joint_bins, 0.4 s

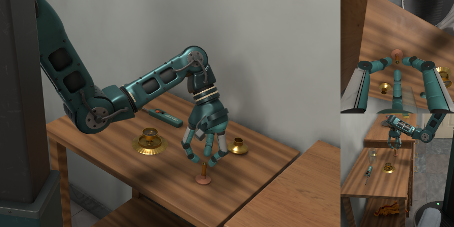R joints 52 17 94 -39 -98 -113, 278 -360 77, 0 0 -100, 63 78 0, 29, tips 0 -23 152, 19 11 152, -19 11 152. Torso joints 730. Base. Camera -752 -383 812, 85 10 -52, 14 -99 5

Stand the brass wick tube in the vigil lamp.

128 127 115 129 139 137 49 128 128 128 128 128 128 128 128 128 128 128 128 128
